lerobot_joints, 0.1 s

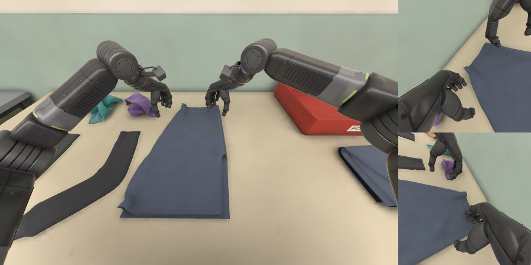R joints 116 29 -90 78 98 -64 9, 633 -69 95, -9 1 -100, 74 67 -6, 58, tips 15 11 124, 21 83 125, 4 83 125, -13 83 122, -27 86 109. L joints 96 33 -59 86 68 -85 26, 637 141 91, -8 -3 -100, -93 36 7, 58, tips 15 -11 125, 21 -83 126, 4 -83 125, -12 -84 122, -27 -86 109. Torso joints 131. Base. Head 0 32. Camera 210 0 402, 69 0 -72, 0 -100 0
{"right_j1.pos": 116.1, "right_j2.pos": 29.2, "right_j3.pos": -90.3, "right_j4.pos": 77.9, "right_j5.pos": 97.8, "right_j6.pos": -63.8, "right_j7.pos": 9.0, "right_grip.pos": 60, "right_thumb_x.pos": 15.0, "right_thumb_y.pos": 10.6, "right_thumb_z.pos": 124.5, "right_index_x.pos": 21.1, "right_index_y.pos": 83.1, "right_index_z.pos": 125.3, "right_middle_x.pos": 4.1, "right_middle_y.pos": 83.3, "right_middle_z.pos": 125.3, "right_ring_x.pos": -12.5, "right_ring_y.pos": 83.4, "right_ring_z.pos": 121.6, "right_little_x.pos": -27.3, "right_little_y.pos": 85.8, "right_little_z.pos": 108.9, "left_j1.pos": 96.1, "left_j2.pos": 33.4, "left_j3.pos": -58.8, "left_j4.pos": 86.1, "left_j5.pos": 68.0, "left_j6.pos": -84.6, "left_j7.pos": 25.9, "left_grip.pos": 60, "left_thumb_x.pos": 15.0, "left_thumb_y.pos": -10.7, "left_thumb_z.pos": 124.6, "left_index_x.pos": 21.0, "left_index_y.pos": -83.2, "left_index_z.pos": 125.5, "left_middle_x.pos": 4.0, "left_middle_y.pos": -83.3, "left_middle_z.pos": 125.3, "left_ring_x.pos": -12.4, "left_ring_y.pos": -84.0, "left_ring_z.pos": 121.9, "left_little_x.pos": -27.4, "left_little_y.pos": -86.2, "left_little_z.pos": 109.4, "t1.pos": 131.4, "forward.pos": 0.0, "left.pos": 0.0, "turn_left.pos": 0.0, "pan.pos": 0.0, "tilt.pos": 31.6}

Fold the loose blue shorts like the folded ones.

{"right_j1.pos": 114.9, "right_j2.pos": 24.7, "right_j3.pos": -91.6, "right_j4.pos": 67.9, "right_j5.pos": 98.2, "right_j6.pos": -62.7, "right_j7.pos": 6.4, "right_grip.pos": 60, "right_thumb_x.pos": 15.1, "right_thumb_y.pos": 9.8, "right_thumb_z.pos": 124.5, "right_index_x.pos": 21.1, "right_index_y.pos": 82.9, "right_index_z.pos": 125.3, "right_middle_x.pos": 4.1, "right_middle_y.pos": 83.7, "right_middle_z.pos": 125.3, "right_ring_x.pos": -12.5, "right_ring_y.pos": 84.2, "right_ring_z.pos": 121.7, "right_little_x.pos": -27.3, "right_little_y.pos": 85.7, "right_little_z.pos": 108.9, "left_j1.pos": 97.5, "left_j2.pos": 25.7, "left_j3.pos": -59.8, "left_j4.pos": 73.5, "left_j5.pos": 68.5, "left_j6.pos": -81.4, "left_j7.pos": 18.1, "left_grip.pos": 60, "left_thumb_x.pos": 15.1, "left_thumb_y.pos": -10.2, "left_thumb_z.pos": 124.6, "left_index_x.pos": 21.0, "left_index_y.pos": -83.8, "left_index_z.pos": 125.6, "left_middle_x.pos": 3.3, "left_middle_y.pos": -83.0, "left_middle_z.pos": 125.3, "left_ring_x.pos": -12.4, "left_ring_y.pos": -83.8, "left_ring_z.pos": 121.9, "left_little_x.pos": -27.1, "left_little_y.pos": -86.3, "left_little_z.pos": 109.3, "t1.pos": 131.3, "forward.pos": 0.0, "left.pos": 0.0, "turn_left.pos": 0.0, "pan.pos": 0.0, "tilt.pos": 31.6}
